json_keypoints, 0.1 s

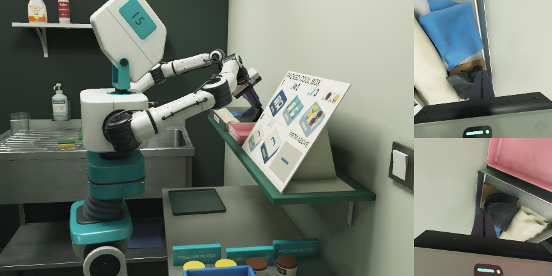R 651 123 419, 62 37 -69, -77 13 -62, 3. L 669 211 415, 57 -29 -77, 77 -14 62, 2. Base. Camera -73 -1373 673, 31 92 -24, 95 -31 1
{"right": {"points": [576.1, 77.9, 502.2, 659.3, 121.2, 426.5, 641.8, 124.2, 412.4]}, "left": {"points": [600.6, 246.3, 507.4, 677.3, 209.4, 422.1, 660.2, 212.4, 408.4]}, "base": [0.0, 0.0, 0.000]}

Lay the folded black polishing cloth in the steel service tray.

{"right": {"points": [590.1, 75.4, 493.1, 670.4, 119.3, 414.8, 654.3, 122.1, 402.4]}, "left": {"points": [614.9, 243.8, 499.6, 688.6, 207.5, 411.6, 672.5, 210.4, 399.3]}}
